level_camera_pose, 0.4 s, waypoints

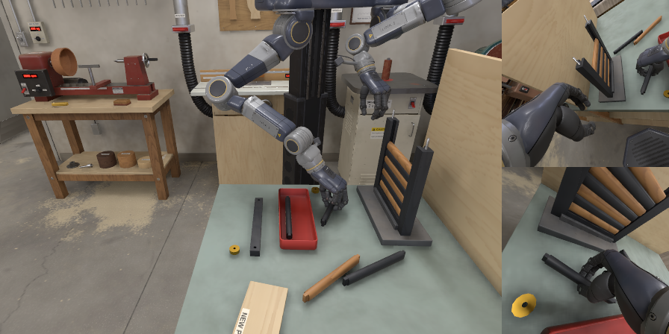R 240 559 788, 0 100 0, 89 0 -46, 12, tips 15 34 124, 24 61 125, 6 61 125, -10 40 64, -22 39 57. L 399 331 994, 0 100 1, -44 -1 90, 33, tips 15 -23 124, 23 -71 125, 6 -70 125, -10 -41 66, -22 -39 59. Base. Camera 578, -1 47 88, 100 3 0
R560640447500600500589500454012t500500500i500500500m500500500r500500500l500500500 L600583498500600501456499590033t500500500i500500500m500500500r500500500l500500500 B500500500

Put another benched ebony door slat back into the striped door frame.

R560638447500600500589500454000t502520493i498491497m499492496r500500496l501500497 L600583498500600501456499590034r500500499
